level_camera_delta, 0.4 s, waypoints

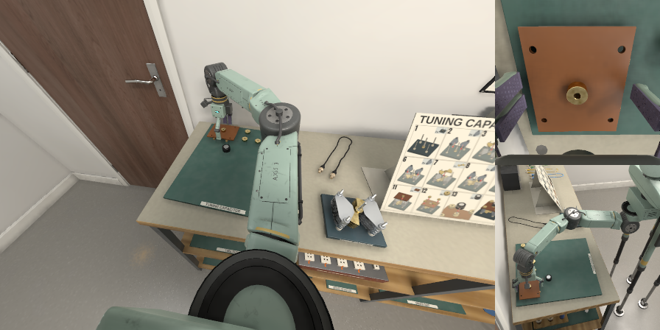R -112 467 644, 0 100 0, -23 0 -97, 117. Base. Camera 495, 0 74 67, 100 0 0

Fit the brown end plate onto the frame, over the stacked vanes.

R500509500500500500500 B500500500
